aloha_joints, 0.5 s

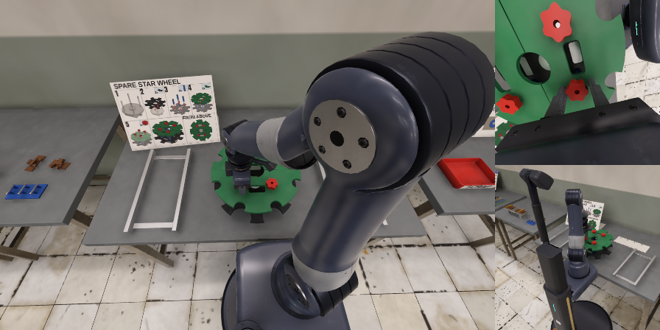R joints -28 17 113 0 50 118, 339 151 168, 0 0 -100, -100 -2 0, 44. Torso joints 539. Base. Head -3 54. Camera 13 150 734, 58 -3 -81, -5 -100 0
[-0.496, 0.301, 1.971, -0.003, 0.869, 2.051, 0.40, 0.539, 0.000, 0.000, 0.000, -0.052, 0.951]

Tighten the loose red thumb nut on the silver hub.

[-0.492, 0.303, 1.966, 0.001, 0.876, 0.969, 0.40, 0.539, 0.000, 0.000, 0.000, -0.052, 0.951]
